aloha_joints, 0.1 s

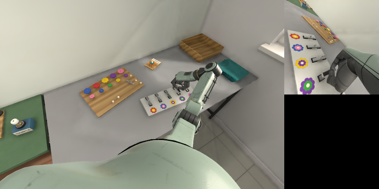R joints 10 43 61 43 -103 -83, 711 31 45, 1 9 -100, 11 99 9, 0, tips 23 45 128, 25 65 131, 8 54 76, -13 51 68. Torso joints 570. Base. Head 24 54. Camera 97 30 741, 54 24 -81, 41 -91 0
[0.175, 0.753, 1.070, 0.757, -1.803, -1.449, 0.00, 0.023, 0.045, 0.128, 0.025, 0.065, 0.131, 0.008, 0.054, 0.076, -0.013, 0.051, 0.068, 0.570, 0.000, 0.000, 0.000, 0.420, 0.944]

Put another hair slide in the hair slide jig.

[0.180, 0.753, 1.051, 0.771, -1.795, -1.481, 0.00, 0.024, 0.052, 0.125, 0.026, 0.058, 0.127, 0.008, 0.054, 0.076, -0.013, 0.050, 0.068, 0.570, 0.000, 0.000, 0.000, 0.419, 0.944]
